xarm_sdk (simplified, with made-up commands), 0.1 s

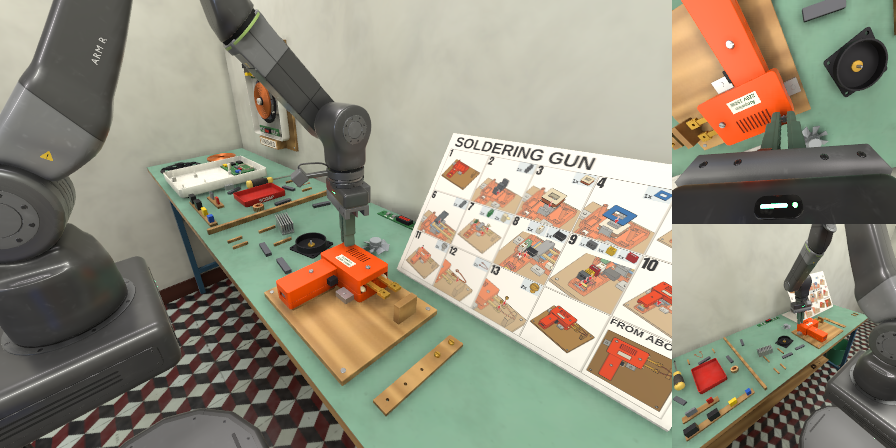R 517 -112 81, 0 1 -100, 32 95 1, 8. Base. Camera 179 -540 402, 52 72 -47, 79 -61 -5
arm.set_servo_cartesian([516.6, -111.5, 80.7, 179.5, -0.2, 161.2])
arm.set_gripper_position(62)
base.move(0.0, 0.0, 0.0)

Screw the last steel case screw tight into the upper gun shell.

arm.set_servo_cartesian([518.9, -113.0, 81.1, 179.7, -0.1, 161.2])
arm.set_gripper_position(3)
base.move(-0.1, 0.1, 0.0)
